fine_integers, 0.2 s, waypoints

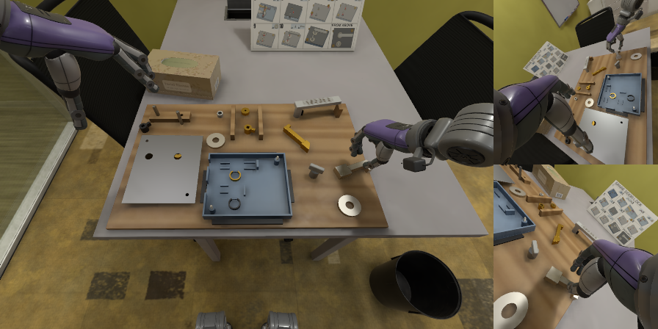R 464 -278 808, 0 0 -100, 94 34 0, 23, tips 16 29 123, 23 66 125, 6 67 124, -10 40 65. L 429 198 1014, 0 0 -100, -71 70 0, 96, tips 15 12 123, 21 -106 124, 4 -106 125, -13 -107 122. Base. Head 0 58. Camera 171 0 1246, 53 0 -85, 0 -100 0
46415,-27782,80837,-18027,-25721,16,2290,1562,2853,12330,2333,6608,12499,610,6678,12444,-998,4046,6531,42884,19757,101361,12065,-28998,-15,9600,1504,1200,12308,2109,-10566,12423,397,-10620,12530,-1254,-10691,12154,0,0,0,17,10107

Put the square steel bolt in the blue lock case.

46383,-27782,80046,-18047,-25737,-4,3214,1525,2259,12420,2369,6950,12530,657,7014,12517,-998,4042,6629,42899,19785,101358,12057,-28977,-34,9600,1504,1200,12308,2109,-10566,12424,397,-10620,12530,-1254,-10691,12154,-70,22,-1,88,9989
